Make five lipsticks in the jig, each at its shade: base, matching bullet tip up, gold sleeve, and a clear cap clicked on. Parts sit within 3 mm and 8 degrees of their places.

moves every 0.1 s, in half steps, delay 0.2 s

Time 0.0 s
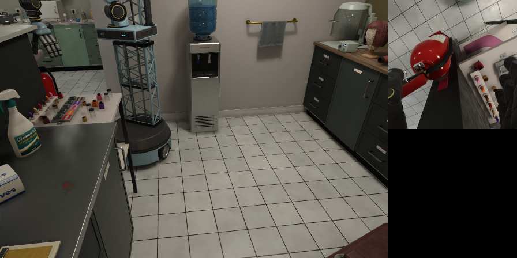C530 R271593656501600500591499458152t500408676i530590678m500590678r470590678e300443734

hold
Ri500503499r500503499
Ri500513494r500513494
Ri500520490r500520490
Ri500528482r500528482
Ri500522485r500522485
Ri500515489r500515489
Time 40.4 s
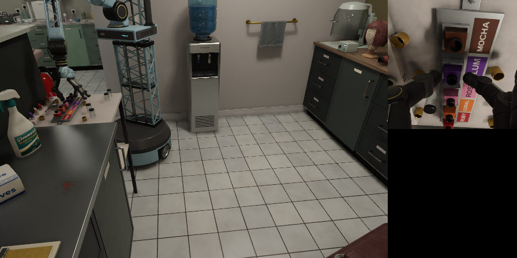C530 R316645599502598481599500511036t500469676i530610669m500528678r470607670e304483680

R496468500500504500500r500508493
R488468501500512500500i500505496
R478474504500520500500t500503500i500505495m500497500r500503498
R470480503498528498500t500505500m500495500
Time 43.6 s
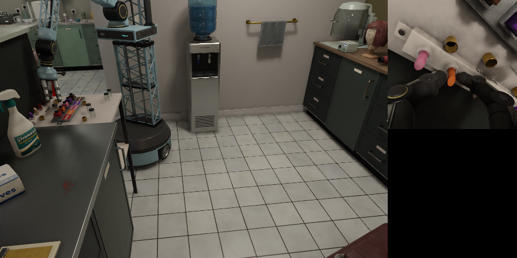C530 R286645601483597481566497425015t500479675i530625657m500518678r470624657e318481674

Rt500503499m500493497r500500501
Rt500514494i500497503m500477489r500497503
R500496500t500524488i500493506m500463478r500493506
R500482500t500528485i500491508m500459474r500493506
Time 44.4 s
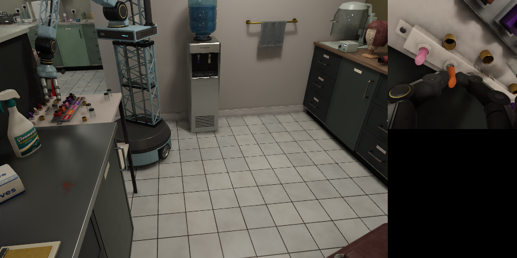C530 R288640599483597481566497425005t500484674i530614666m500513677r470615665e319478676

R572480433498500498500i500495503r500492505
R576484429i500498502r500492505
R572488429r500492505
R572490431498500500500i500497502r500492504
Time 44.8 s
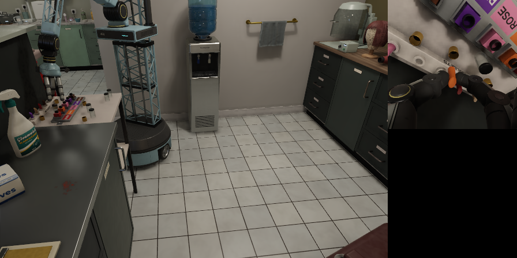C530 R300636588484597480566496425005t500484674i530608670m500513677r470607670e325478673

R567494436496500498500e532522479
R556500447e522524480
R539504462r500496502e519522482
R528506475e515514489
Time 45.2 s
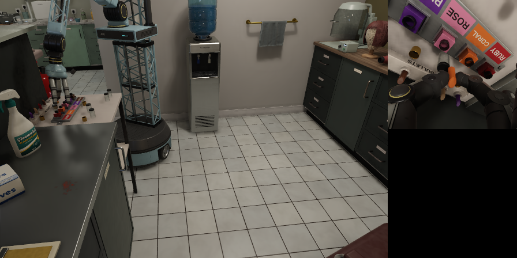C530 R314634574484596479566495425005t500484674i530605672m500513677r470598675e334483668

R515506489
hold
R500500498
hold
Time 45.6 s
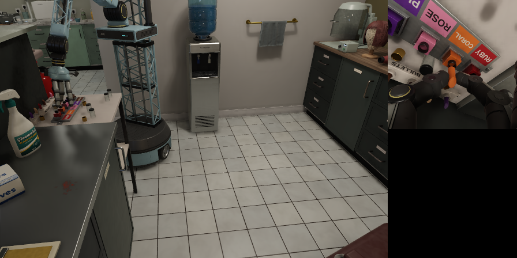C530 R319636569484596479566494425005t500484674i530604672m500513677r470595676e337486665

hold
R498504500498506498500
R498506498498510496500
R500508500
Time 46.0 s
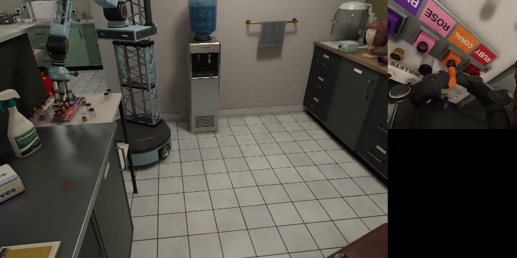C530 R319636569484596478566494425005t500484674i530604672m500513677r470594677e337486665

R500508500
R500508500
R500506500
R500506500
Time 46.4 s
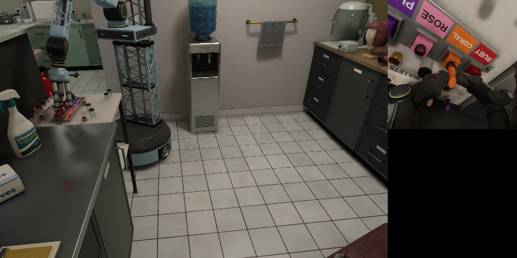C530 R319637569485596478563492422005t500484674i530604672m500513677r470594677e337488665

R500506502
R500510502
R500516500
R500522500
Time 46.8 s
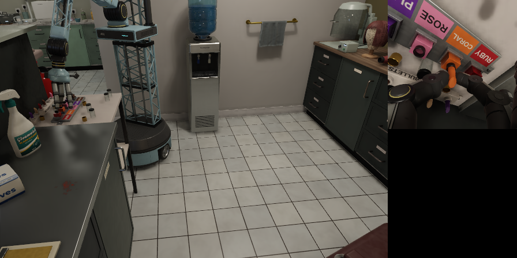C530 R319638569485596478563492422005t500484674i530604672m500513677r470594677e337488664

R500522500
R500522500
R500528500
R500528500
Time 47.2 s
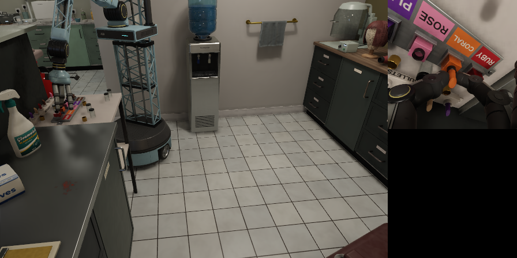C530 R319641569485596478563492422005t500484674i530604672m500513677r470594677e337490663

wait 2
R500520500t500513495m500477490
R500512500t500500501m500499500
R500508500t500499500m500500501
R500504500m500500499
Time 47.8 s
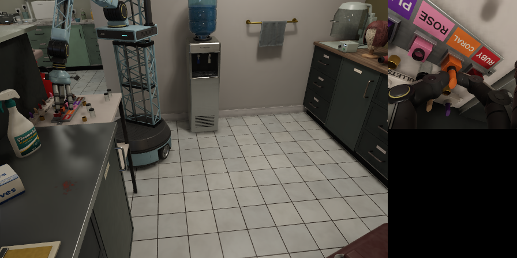C530 R319641569485596478563492423006t500484674i530604672m500513677r470594677e337490663

R500498498t500499499m500499499
R500492500m500500499
R500492500t500495500i500501499m500504500r500502499
R500492500t500491501i500510493m500509500r500516491
